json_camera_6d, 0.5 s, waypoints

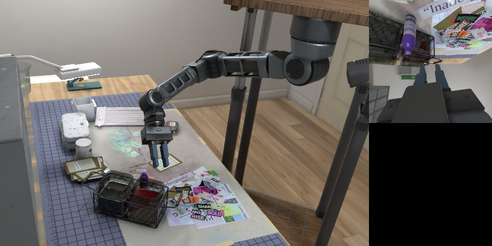R -78 132 1231, 17 93 -34, 90 0 44, 25. Camera 850, 8 -87 -48
{"arm": {"position": [-0.078, 0.132, 1.231], "rotation": [-0.408, 0.379, 0.831, 0.897, 0.000, 0.441], "gripper": 0.025}}

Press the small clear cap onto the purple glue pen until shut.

{"arm": {"position": [-0.086, 0.190, 1.260], "rotation": [-0.409, 0.378, 0.831, 0.898, 0.001, 0.441], "gripper": 0.025}}
